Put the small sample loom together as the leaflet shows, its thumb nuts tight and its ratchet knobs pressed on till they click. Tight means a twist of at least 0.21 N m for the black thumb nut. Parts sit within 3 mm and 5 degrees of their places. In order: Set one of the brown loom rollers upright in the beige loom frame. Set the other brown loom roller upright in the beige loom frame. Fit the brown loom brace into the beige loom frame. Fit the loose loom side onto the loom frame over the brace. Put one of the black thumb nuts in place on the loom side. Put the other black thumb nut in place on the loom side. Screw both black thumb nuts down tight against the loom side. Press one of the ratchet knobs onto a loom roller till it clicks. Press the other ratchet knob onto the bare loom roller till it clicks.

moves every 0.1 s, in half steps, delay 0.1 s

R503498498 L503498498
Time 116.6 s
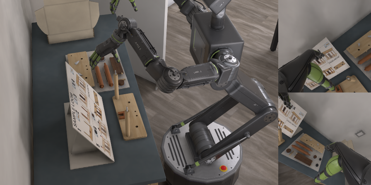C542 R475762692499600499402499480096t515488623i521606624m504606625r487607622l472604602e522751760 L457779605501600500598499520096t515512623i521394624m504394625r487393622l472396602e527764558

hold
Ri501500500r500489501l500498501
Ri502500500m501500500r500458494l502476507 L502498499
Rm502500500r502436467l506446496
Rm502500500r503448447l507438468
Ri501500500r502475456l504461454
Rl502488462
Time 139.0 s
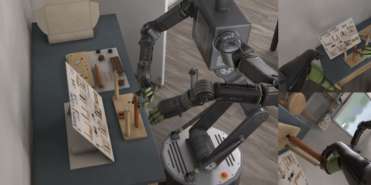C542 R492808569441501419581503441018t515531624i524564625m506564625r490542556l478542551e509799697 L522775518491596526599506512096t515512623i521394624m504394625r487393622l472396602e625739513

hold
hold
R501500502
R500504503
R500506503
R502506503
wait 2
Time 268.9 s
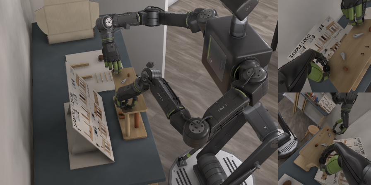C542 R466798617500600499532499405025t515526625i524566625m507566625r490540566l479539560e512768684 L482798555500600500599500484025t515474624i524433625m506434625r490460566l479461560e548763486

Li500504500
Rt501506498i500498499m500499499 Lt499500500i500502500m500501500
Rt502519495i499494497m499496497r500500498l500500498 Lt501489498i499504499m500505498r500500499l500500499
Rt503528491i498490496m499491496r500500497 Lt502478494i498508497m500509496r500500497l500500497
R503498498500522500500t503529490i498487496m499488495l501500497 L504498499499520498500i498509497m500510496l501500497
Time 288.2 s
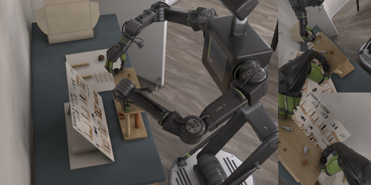C542 R468798617501600501418501443031t515524625i524570625m506570625r490540565l479538558e522767696 L483799554500600499521499402032t515477624i524430625m507430625r490460565l478461559e545766491

R498498501496406501500 L503498500503410500500
R497496500497404500500l500501501 L503496500501410502500e516516488
R499496498498400501500 L503498500502408499500
R500496497498398501500 L501498502502406499500
R503496498498400501500t500505500i500495500m500496500 L501498502500408500500t500497500i500505500m500505500
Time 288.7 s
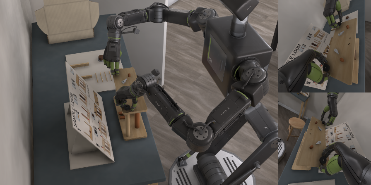C542 R467798617500600500496500400031t515524625i524570625m506570625r490540565l478539559e519768693 L483799554501600500588499453032t515477624i524430625m507430625r490460566l478461560e551768484

R503496498500434500500m500491500 L502498499501438502500t500490500
R502498499501476502500t500505500i500495500m500496500 L502496499500476500500i500505500m500505500
R504498499501496502500t500500499i500495500m500496500 L504498499t499502500i500505500m500505500
R504498499t500502499i500499500m500499500 Lt499500500i500503500m500501500
Rt501512497i499496499m500495498r500500499l500500499 Lt501490497i499504498m499506497r500500499l501500499
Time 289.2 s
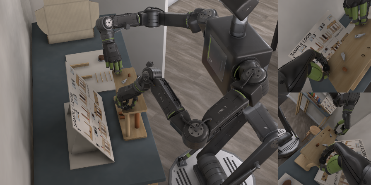C542 R467798617500600500535500406023t515526624i524564626m506564625r490540565l478539559e512769683 L483798555500600500599500488023t515473625i524436626m507435626r490460566l478461560e548768488

Rt502523493i498492497m499491496r500500497l501500497 Lt502478494i499508497m499509496r500500497l501500497
Rt503529489i498487495m499487494 Lt503473491i498511496m499512495
R503496498500506500500t503528490r500500497 L503498498500504500500r500500497l501500497
R503498498500540500500m500487495r500500497l501500498 L503498498500536500500t502475491i498512496m500513495r500500497l501500497
R503498498500580500500i498487496l500500498 L503498498500574500500t501478492i499511497m500512495
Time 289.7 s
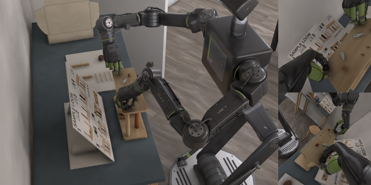C542 R467798617500600500522500403018t515529624i524563625m506562624r491540562l479539556e514769686 L483799555501600500597499476019t516470624i523437625m506436625r490460562l479461556e549768487

R504498499501598502500r500500497l500500498 L505498496500592500500t500480494i499509498m500511496r500500497l500500498
R504498499500600500500r500500497l500500498 L503498498501594502500t501476492i498511497m499513495r500500497l500500498
R504498499500598500500 L503500498501592502500t501474490i498513496m499514494l500500498
R505498496500596500500r499501498l500501498 L502500496500590500500r500499498l500499498
R505498496500596500500 L502498496500590500500r500499498
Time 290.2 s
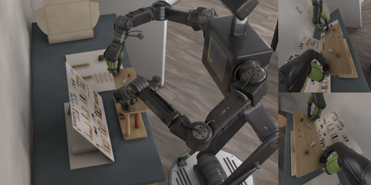C542 R467798617500600500436500423018t514529624i524563625m506563625r491540558l479540553e523766697 L483799554500600499545499411019t515470624i524438625m506436625r490460558l479461553e549767486

R503498498502598499500 L502498496500592500500i498512496
R502498496502600499500r500501499l500501499 L502500496500594500500
R502498496501602502500 L500500497500596500500r499499499l500499499
R502498496501582502500t502514496i499494498m500493497 L502498499500576500500t501486496i499506498m500507497r500499500l500499500
R500498497502540499500t501500500i500501500m500499500r500499501l500499501 L502498499498538501500t500499500i501500500m500501500r500500501l500500501
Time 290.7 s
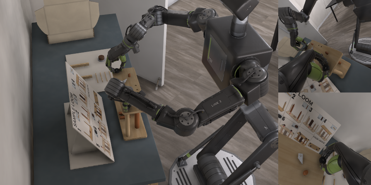C542 R468798617499600499400499496019t514529624i524563625m506563625r490541557l478541552e518770690 L483799554500600501469501405019t515471624i524438625m506436625r490459557l479459551e539764499

R500498497502510499500t500498500i500502500m500502500 L503498500498510501500t500502500i500498500m500498500r500501500l500501501
R503498498t501497500i500505500m500504500 Lt500503500i500496500m500496500
Rt501496500i500506500m500506500r500500502l500500502 Lt500504500i499494500m500494500r500500502l500500501
Ri500504500m500506500r500500503l500500503 L503500498t500504500r500500502l501501504
Rt501498500m500503500r500499504 Lt500502500m500498500r500500506l501501503
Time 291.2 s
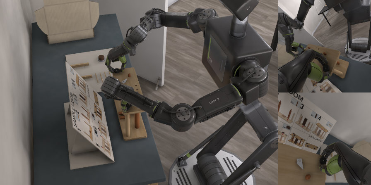C542 R467798617500600499400500506030t514524624i524569625m506569625r490540559l478540554e515772686 L483799554500600500460500408030t515476624i524432625m506430625r490459559l478460554e537763504

Rt501500500r500501505l500500503 Lr500501504l500500502
Rr500500504 Lr500501503l500500502
R504498499500476500500r500501503 L504498499500478500500r500500502
R504498499500434500500r500500502l501499503 L502498499500438500500r500499503e529512449
R503496500500406500500 L503496498500412500500r500500502l500500502
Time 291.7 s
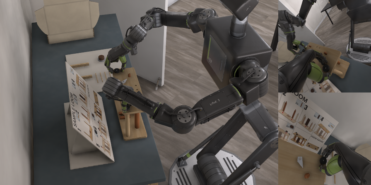C542 R467798617500600500400500492031t515523624i524569625m506570625r490540565l478540557e516771687 L483799554500600500472500404032t515477624i524431625m506430625r490460564l478461557e538764502

R503496500498398501500r500500501l501500501 L504496499501408502500r500500502
R503496500498400501500l500500501e521474532 L503498500501410502500
R501496502498404501500 L503498500503412500500l501500501
R498496501497408500500 L502498499503416500500
R500498500497404500500 L502498499501414502500
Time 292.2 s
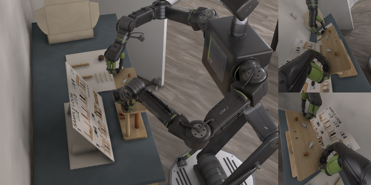C542 R468798617501600501454501411031t515524624i524569625m506570625r490540566l478539560e522765697 L483799554500600499560499420032t515477624i524431625m506430625r490460566l479461559e550767484

R502498499498400501500 L500498500501410502500
R502496499498396501500 L503498500502406499500
R502496499498402501500t500505500i500496500m500496500 L501496502502410499500t500495500i500505500m500505500
R503498498498438501500 L500496500501444502500
Rt500505500i500496500m500496500 L502498499498480501500t500495500i500505500m500505500
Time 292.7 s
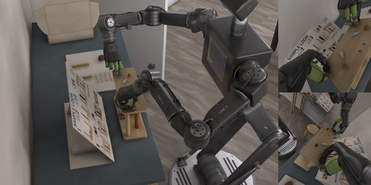C542 R467798617500600499533499406027t515526624i524568625m506568625r490540566l478539560e513768685 L483799555500600500598500481027t515475624i524433625m506432625r490460566l479461559e549766486

Rt500504500i500496500m500496500 Lt499500500i500505500m500505500
Rt500499500i500501500m500495500 Lt500497500i500501500m500501500
Rt501505498i499498499m500498499l501500499 Lt501489497i499504499m500505498r500499498l500500499
R502498499t502516495i499493498m500493497r500500498l501500498 Lt501481494i499507497m499508496r500500497l500500497
Rt502521493i499491497m500492496r500500497l501500497 Lt502479493i499509497m499510496
R502496499500506500500t501516495i499493498m500493497 L503498498500506500500t501479493i499511497m499511496r500500497
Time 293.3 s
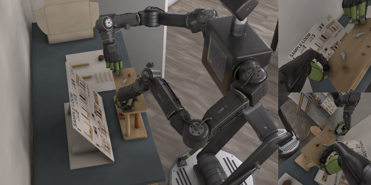C542 R467798617500600499536499407021t515529624i524565625m506565625r490540565l479539559e512768683 L483799554500600499599500485020t516471624i523437625m506436625r490460565l479461558e548766487

R503498498502544499500t501518495i499492498m499491497r500500497l501500497 L503498498500540500500r500500497l501499498
R504498499502584499500r500500497 L503498498502576499500t501479493l501499498
R504498499501600502500t502519494i498491498m500491497l500500498 L505498496502592499500t501477492i498511496m500512495r500500497l501499498
R504498499501600502500t503521492i498490497m500489495r500500497l500500498 L503498498501592502500t502473490i498513495m500514494l500500498
R504498499500596500500t504524491i498488496m500488494l500500498e530480537 L502498496501588502500r499500497l500500498
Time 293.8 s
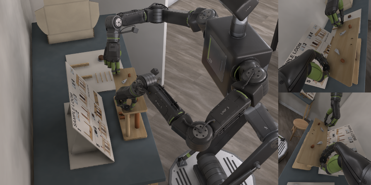C542 R467798617500600500485500401019t514531624i524564625m506565625r490540561l479539555e519767693 L483799554501600499581499441018t516470624i524438625m506436625r491460561l479460554e551766484

R503498498500594500500t504525491m499487494r500501497l500501498 L502498496500586500500r499499497l500500498
R503498498500594500500l500501498e502506499 L502498496500586500500l500499498
R502498499500596500500m500488495 L502498496500586500500
R502498499500598500500r499501499l500501499 L502498496500588500500
R502498499503602500500 L502498496500594500500t501474490r500498499l500499499
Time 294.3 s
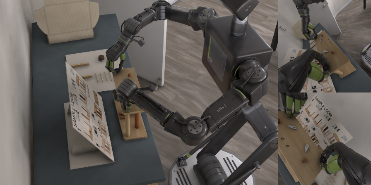C542 R468798617500600500413500450018t515531624i524564625m505564624r491541557l479540552e522767696 L483799554500600500512500401018t516470624i525438625m506436625r490459557l479459551e545765491

R502498499503586500500t502514496i498493498m500493498 L502498496500578500500t500485496i498507498m500508497r500499500
R502498499501544502500t500501500i500499500m499499500r501500500l500499500 L502498496500540500500t500499500i500501500m500501500r500501500l500501500
R502498499500514500500t500498500i500502500m499502500 Lt500502500i500498500m500498500r500501501l500501501
Rt500497500i500504500m499504500 Lt500504500i500497500m500496500
Rt500497500i500504500m500504500 Lt500506500i500495500m500495500r500500502l501500502
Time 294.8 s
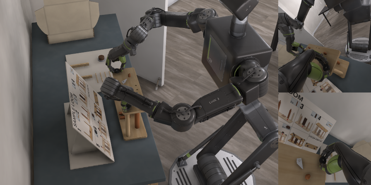C542 R468798617499600499400499506021t515529624i525565625m505565625r491541557l478540552e515771686 L483799554500600501460501408021t517471624i525436626m506434626r490459557l478459551e537762503

Rm500502500 Lt499505500i499494500m500495500r500501504l501501504
Ri500501500 Lt499503500i499496500m500498500l500501503
Rt500498500m501500500r500498503l500500502 Li499499500r500499504l500501505
Ri499500500m501501500r499499506l501499505 L504498499t499500500r500499504
R504496499500478500500t500498500i499501500l500499504 L504498499500482500500m500501500r500500504l501500504
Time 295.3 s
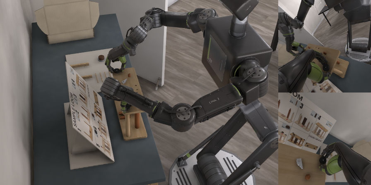C542 R467798617500600499400500507028t515526624i525569625m505569625r491541558l478540552e515771686 L483799554500600500460500408032t516477624i524430625m506429626r490460561l478461556e537762503

R503498498500436500500r499500503 L504498499500444500500r500501503
R504498499500408500500r500500502l500500502 L506498501500416500500e543516431
R504496499498398501500r500500502 L506496501501408502500
R502496499498400501500r500500502e522470533 L503496500501410502500
R499494498497404500500r500500502l501500502 L503498500503412500500
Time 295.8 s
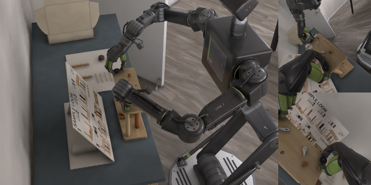C542 R468799617501600501414501449030t514524624i524570625m506569625r490540564l478539557e522767696 L483799554500600499513499401031t515477624i524430625m506430626r490460566l479461559e545765490

R497494500497406500500 L501498502503414500500
R499496498496406501500 L503498500502416499500
R502498499497406502500 L503496500500414500500
R502498499498400501500 L503498500500410500500
R502498499500398500500t501504500i500498500m500497500 L501498502501408502500t500496500i500504500m500504500
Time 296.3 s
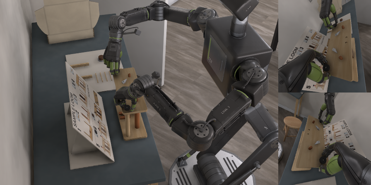C542 R467798617500600500487500401031t514524624i524570625m506570625r490540566l479539559e519766693 L483799554501600499582499442031t515477624i524430625m506430626r490460566l479461559e551764483

R502496496500430500500t501505500i500491500m500496500 L500498500501436502500t500495500i500505500m500506500
L502498499t500495500i500505500m500506500
R504498499501496502500t500499500i500496500m500496500 L504498499500496500500t500499500i500505500m500506500
Rt500499500i500501500m500496501 Lt500496499i500502499m500502499
Rm500496501 Lt501486496i499506498m499507496r500499498l500500498
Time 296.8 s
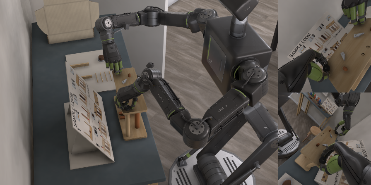C542 R467798617500600499537499407023t515526625i524564626m506565625r490540566l479539559e511767683 L483799554500600500599500484023t515473625i524435626m506435626r490460566l479461559e548764486

Rt500505499i500497499m500500499 Lt502475492i498510496m499511494r500500497
Rt501514496i499492498m500496497r500501498l500500498 Lt503473490i498512496m499513494l501500497
R503498500500502500500t501516496i499492498m500495497r500500497 L502496499500502500500t503473490i498513495m500513494r500500497
R503498500500536500500t501515496i499492498m500493498l501500497 L502498499500532500500t502480493i499510497m500511496r500500497l501499498
R503498498502578499500t502517495i498491497m500492497r500500497 L503498498500570500500t502482495i499509498m500510497l500500498
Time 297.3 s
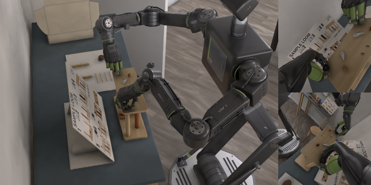C542 R467798617500600500536500407020t515528624i524563625m506564625r490541564l479539558e512767683 L483799554500600500599500484019t515470624i523437625m505436625r490460563l479461557e548764486

R504498499502596499500t503520494i498490497m499491497r500500497l501501498 L506498498500588500500r500500497l500500498
R504498499500598500500t503523493i498489497m499490496l500500498 L504498499500590500500t502479493i498510497m500511495l500500498
R503498500501596502500t504525491i498487496m499488495r500500497l500500498 L503498498500588500500t502477492i498512496m500513494r500499497l500499498
R504498499501594502500t504526490l500500498 L503498498501586502500t502474490i498514495m500514494l500499498
R504498499500592500500i497486495r500501497l500501498 L503498498500584500500l500499498
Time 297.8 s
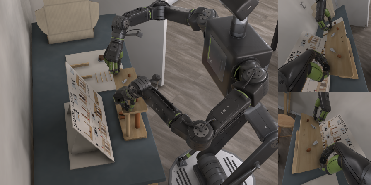C542 R468798617500600500455501411019t514529624i524563625m506564625r490540560l479539555e522765697 L483799554500600499560499420018t516470624i524437625m506437625r490460559l479460553e550764484

R503498498500596500500l500501498 L503498498500586500500r499499499
R502500499500596500500 L503498498500588500500t501475490l500499499
R502498499500602500500t504525491i498486495r499501498l500501499 L502498496498592501500
R502498499502596499500t503518495i499490497m500491497r500501499 L503498498498586501500t500484495i498508497m500509496r500499499
R502498499503558500500t500505499i500497499m500497499r500500501 L503498498500552500500t500496499i499502499m500503499r501500500
